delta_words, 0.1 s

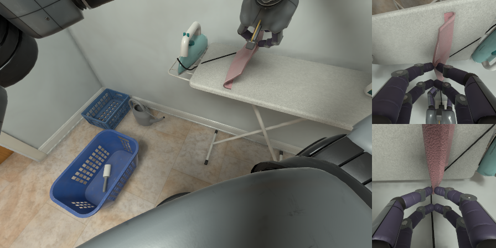R 316 226 695, 15 91 39, -93 0 37, 2, tips 22 -12 175, 22 10 174, -22 7 174, -22 -8 174. L 231 221 480, 37 71 60, -85 0 52, 2, tips 22 12 175, 22 -9 174, -22 -8 175, -22 7 174. Camera 1312, 0 83 56, 100 0 0

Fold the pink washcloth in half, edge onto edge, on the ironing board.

R right 25 down 27 near 10 tipaway 0 close 2t500506497i500492497m500493497r500507497 L right 25 down 26 near 11 tipaway 0 close 2t500494498i500508497m500509496r500491496
